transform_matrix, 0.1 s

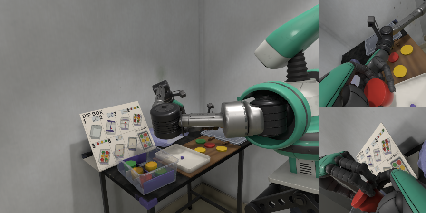R 548 81 958, -18 98 1, 98 18 1, 46, tips 16 17 125, 23 78 125, 6 76 125, -10 41 57, -21 40 53. L 551 86 984, 0 -1 -100, -21 98 -1, 52, tips 15 -15 124, 24 -82 125, 6 -81 125, -10 -43 56, -22 -41 51. Base. Camera -221 845 1341, 74 -62 -24, -65 -76 -5
right matrix: -0.004 0.984 -0.176 0.548 -0.009 0.176 0.984 0.081 1.000 0.006 0.008 0.958; gripper: 0.046; thumb: 0.016 0.017 0.125; index: 0.023 0.078 0.125; middle: 0.006 0.076 0.125; ring: -0.010 0.041 0.057; little: -0.021 0.040 0.053
left matrix: -0.977 -0.212 0.001 0.551 -0.212 0.977 -0.008 0.086 0.001 -0.008 -1.000 0.984; gripper: 0.052; thumb: 0.015 -0.015 0.124; index: 0.024 -0.082 0.125; middle: 0.006 -0.081 0.125; ring: -0.010 -0.043 0.056; little: -0.022 -0.041 0.051
base: 0.000 0.000 0.000

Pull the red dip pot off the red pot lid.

right matrix: -0.005 0.984 -0.176 0.548 -0.009 0.176 0.984 0.080 1.000 0.007 0.008 0.958; gripper: 0.031; thumb: 0.019 0.055 0.112; index: 0.022 0.056 0.120; middle: 0.005 0.056 0.118; little: -0.021 0.041 0.052
left matrix: -0.977 -0.212 0.002 0.550 -0.212 0.977 -0.008 0.086 0.000 -0.008 -1.000 0.993; gripper: 0.037; thumb: 0.017 -0.049 0.115; index: 0.022 -0.063 0.122; middle: 0.006 -0.062 0.120; little: -0.021 -0.041 0.052
